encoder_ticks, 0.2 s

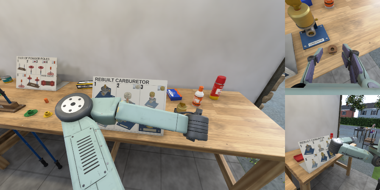R joints -45 106 82 141 116 70 -79, 642 -217 68, 60 -31 -73, -46 -89 0, 58. Torso joints 612. Base. Head 4 32. Camera 245 6 513, 85 6 -53, 7 -100 0
1532,3257,2980,3647,3365,2839,1153,58,612,0,0,2048,2093,2413

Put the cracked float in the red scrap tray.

1546,3245,3009,3637,3393,2834,1149,54,612,0,0,2048,2093,2413
